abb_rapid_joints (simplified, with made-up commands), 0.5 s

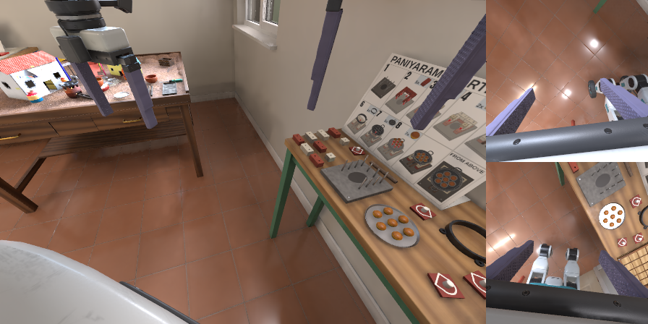R joints 138 8 -110 69 138 -98 56, 438 -30 327, 0 0 -100, 0 -100 0, 128. L joints -11 124 19 96 124 -92 16, 394 429 238, 0 0 -100, 0 -100 0, 128. Torso joints 328. Base. Head 23 43. Camera 145 33 452, 67 29 -68, 39 -92 0
T_ROB_R: MoveAbsJ [138.0,8.1,-110.0,69.0,137.8,-98.1,55.7], v10, fine, tool0;
T_ROB_R: g_MoveTo 128.0;
T_ROB_L: MoveAbsJ [-10.7,124.2,19.1,95.9,123.9,-91.7,15.7], v10, fine, tool0;
T_ROB_L: g_MoveTo 128.0;
Set_torso [327.9];
Set_base [0.0,0.0,0.0];
Set_head [23.1,43.2];

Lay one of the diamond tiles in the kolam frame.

T_ROB_R: MoveAbsJ [138.0,8.1,-110.0,69.1,137.9,-98.1,55.8], v300, fine, tool0;
T_ROB_L: MoveAbsJ [-10.7,124.2,19.1,96.0,123.9,-91.8,15.7], v300, fine, tool0;
Set_base [138.6,0.0,0.1];
